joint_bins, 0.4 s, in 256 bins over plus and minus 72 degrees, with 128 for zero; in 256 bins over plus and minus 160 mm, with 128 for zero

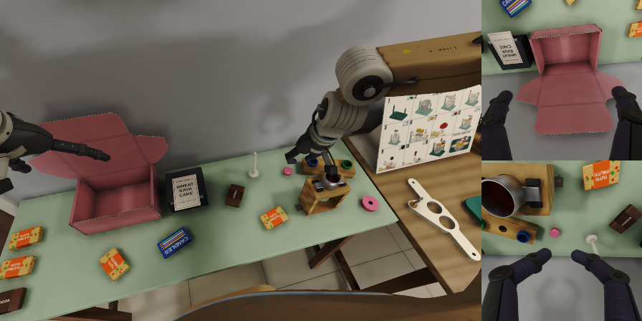R joints 94 42 -110 112 -67 -19 70, 416 -281 193, 28 -1 -96, 3 100 0, 25, tips 0 -21 145, 0 20 145. L joints 118 37 -110 115 -72 0 73, 438 250 332, 34 -2 -94, 7 100 0, 126, tips 0 75 146, 0 -74 147. Torso joints 649. Base. Camera 89 -19 691, 58 -16 -80, -26 -97 0

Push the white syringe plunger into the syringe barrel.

122 103 130 92 136 137 106 60 128 120 131 128 141 132 128 128 128 128 128 128 128 255 128 128 128 128 128 128 127 128 128 128
